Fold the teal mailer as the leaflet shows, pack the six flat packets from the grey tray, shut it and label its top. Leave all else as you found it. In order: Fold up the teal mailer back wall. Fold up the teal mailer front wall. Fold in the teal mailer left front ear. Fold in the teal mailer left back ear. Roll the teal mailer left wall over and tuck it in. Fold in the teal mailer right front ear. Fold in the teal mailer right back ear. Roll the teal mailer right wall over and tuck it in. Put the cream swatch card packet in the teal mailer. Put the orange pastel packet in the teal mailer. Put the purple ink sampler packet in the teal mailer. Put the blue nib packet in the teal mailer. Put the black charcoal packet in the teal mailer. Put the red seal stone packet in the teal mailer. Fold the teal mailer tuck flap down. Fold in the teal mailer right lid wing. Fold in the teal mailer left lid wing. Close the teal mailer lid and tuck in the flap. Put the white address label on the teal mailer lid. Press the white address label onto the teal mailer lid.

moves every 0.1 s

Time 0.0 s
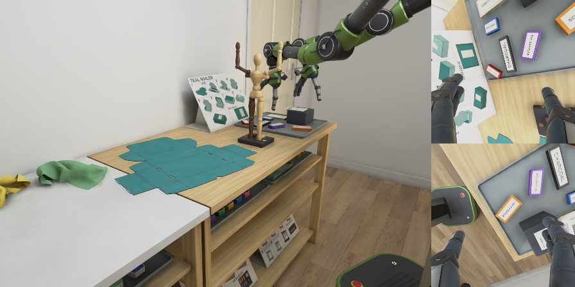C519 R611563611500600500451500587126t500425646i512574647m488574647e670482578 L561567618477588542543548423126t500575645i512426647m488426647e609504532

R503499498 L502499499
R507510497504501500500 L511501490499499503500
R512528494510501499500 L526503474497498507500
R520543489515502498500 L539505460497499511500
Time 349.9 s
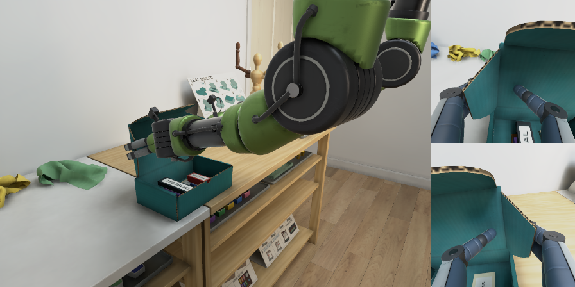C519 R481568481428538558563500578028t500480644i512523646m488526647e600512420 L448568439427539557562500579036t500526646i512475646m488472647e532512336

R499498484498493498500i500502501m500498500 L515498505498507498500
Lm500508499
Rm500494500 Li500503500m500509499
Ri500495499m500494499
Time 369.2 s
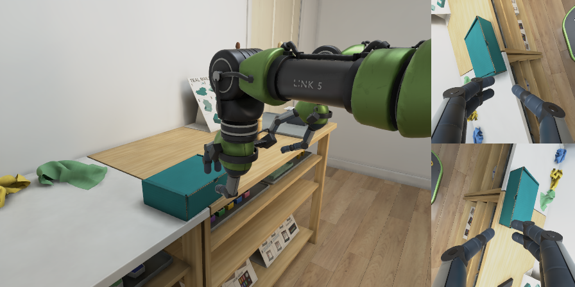C519 R543565439434574513427433514027t500477645i512522647m488522646e644502399 L501565386474575561529567431028t500523646i512478647m488478646e563502297

hold
hold
hold
R500501500
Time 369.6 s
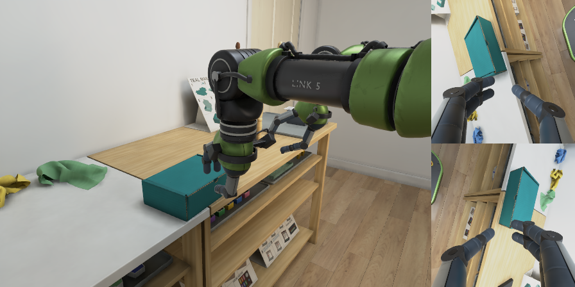C519 R543565439434574512427433514027t500477645i512522647m488522646e644502399 L501565386474575561530566431028t500523646i512478647m488478646e563502297

R500501501
hold
hold
hold
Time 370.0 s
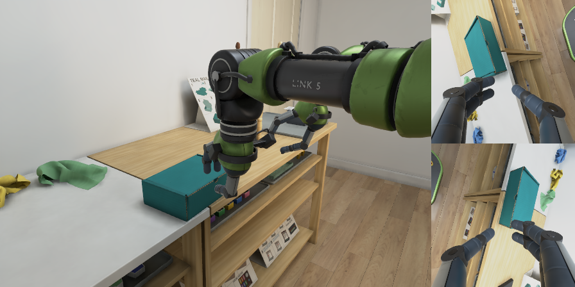C519 R543565439434574512427433514027t500477645i512522647m488522646e644502399 L501565386474575561530566431028t500523646i512478647m488478646e563502297

hold
B500499500
B502494499
B504487497
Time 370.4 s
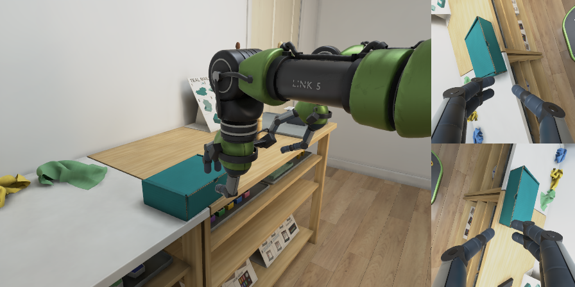C519 R543565440434574513427433514027t500477645i512522647m488522646e645502400 L501565387474575561529567432028t500523646i512478647m488478646e563502298

B506480496
B507474495
B509468494
B511462493
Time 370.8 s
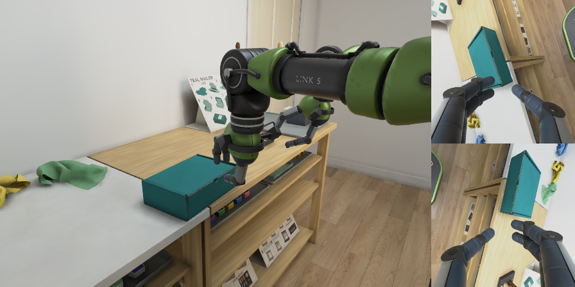C519 R550565453434574514427433515027t500477645i512522647m488522646e649502409 L507565400475575562528567431028t500523646i512478647m488478646e567502308

B512457492
B513452490
B515447489
R501500501 B516443489
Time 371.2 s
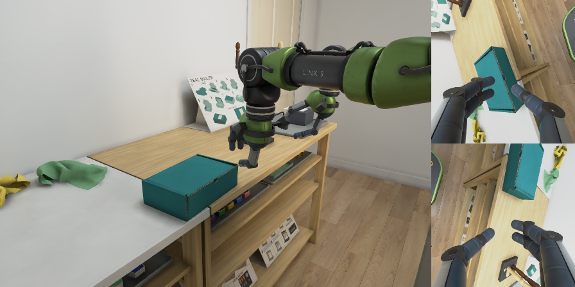C519 R561565474435574516428433517027t500477645i512522647m488522646e659502427 L516565423477575562526567430028t500523646i512478647m488478646e574502329

B517440489
B518437488
B518434487
B518432486
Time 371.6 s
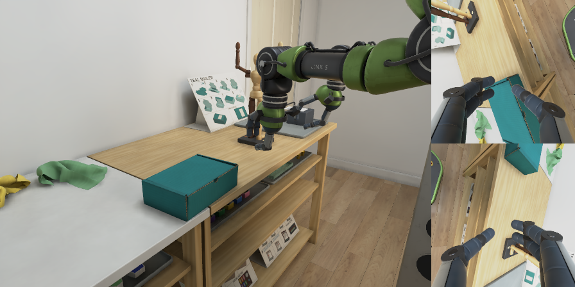C519 R577565502436574518428433520027t500477645i512522647m488522646e673502450 L530565453479575563524566429028t500523646i512478647m488478646e584502355

B519432486
B519432487
B519432487
B519432487
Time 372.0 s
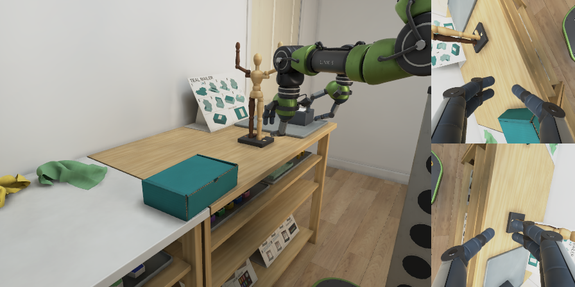C519 R595565531436574521429433523027t500477645i512522647m488522646e689502475 L547565483482575564521566428028t500523646i512478647m488478646e596502383

B518434487
B517436488
B517440488
B516443489
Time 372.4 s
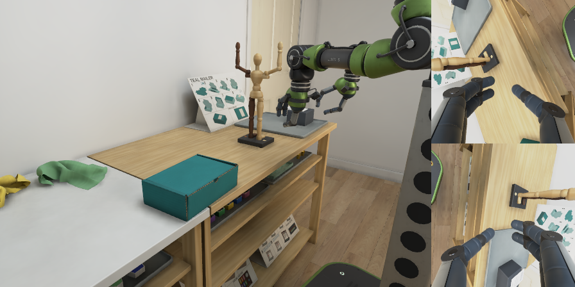C519 R613565556437574523430433526027t500477645i512522647m488522646e704502497 L563565511484575564518566427028t500523646i512478647m488478646e608502409

B515447489
L499500498501500500500 B514452490
B512457492
B511462493
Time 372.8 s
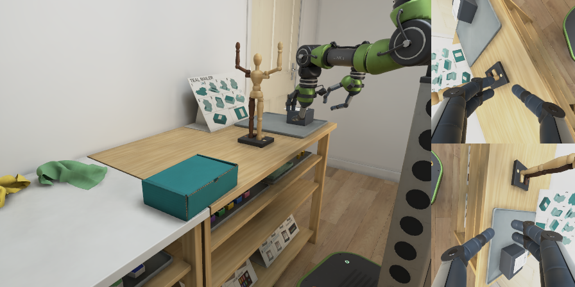C519 R626565575438574524431433527027t500477645i512522647m488522646e717502514 L575565531486574565516567427028t500523646i512478647m488478646e618502429

B509468494
B507474495
B505480496
B504487497
